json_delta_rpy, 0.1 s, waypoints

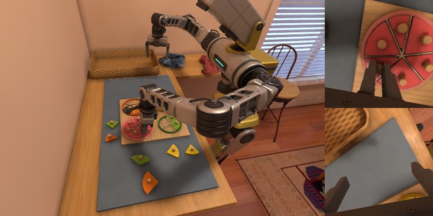R 318 -359 1026, 0 0 -100, -93 37 0, 110. L 469 104 894, 12 -1 -99, -4 -100 0, 11. Base. Camera 531 640 1497, -19 -73 -66, -97 22 4

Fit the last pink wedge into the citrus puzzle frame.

{"right": {"position": {"x": 0.2, "y": 0.5, "z": 0.2}, "rotation": {"roll": -0.2, "pitch": 0.5, "yaw": 0.3}}, "left": {"position": {"x": -0.2, "y": 0.3, "z": -4.2}, "grip": 0.00}, "base": {"forward": -0.2, "left": 0.1, "turn_left": 0.0}}
